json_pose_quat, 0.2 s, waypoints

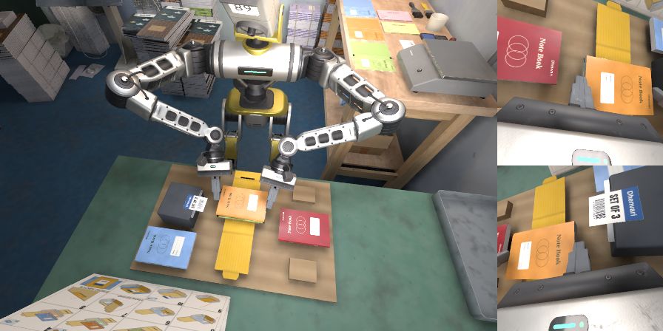R 466 -99 56, 72 11 -69, 5 -99 -11, 0. L 481 81 57, 63 -20 -75, -17 -98 12, 0. Base. Camera 847 43 790, -58 -5 -81, -9 100 0
{"right": {"position": [0.466, -0.099, 0.056], "rotation": [0.062, -0.918, -0.001, -0.392], "gripper": 0.000}, "left": {"position": [0.481, 0.081, 0.057], "rotation": [0.086, 0.934, -0.060, 0.341], "gripper": 0.000}, "base": [0.000, 0.000, 0.000]}

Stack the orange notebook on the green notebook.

{"right": {"position": [0.465, -0.095, 0.056], "rotation": [0.068, -0.918, -0.003, -0.390]}, "left": {"position": [0.480, 0.078, 0.056], "rotation": [0.093, 0.934, -0.063, 0.340]}}
